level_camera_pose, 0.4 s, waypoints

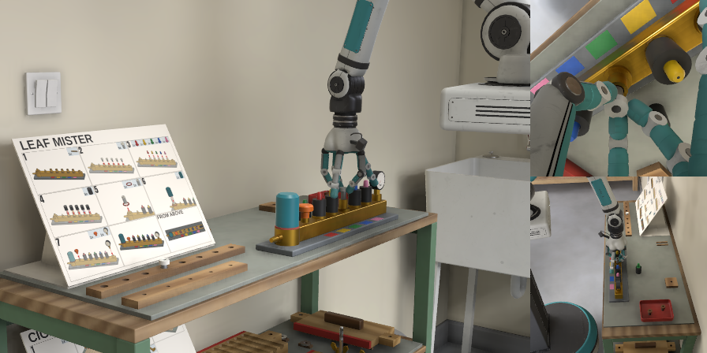R 195 325 1890, 0 100 0, -81 0 59, 15, tips 0 -16 146, 94 -30 143, 9 11 146, -10 13 145, -99 -32 140. Camera 441, 0 16 99, 100 -1 0
R549581723500600500419500559015t500500500i500500500m500500500r500500500l500500500

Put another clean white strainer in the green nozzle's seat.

R549583723500600500419500559000t500511494m496493496r504490494
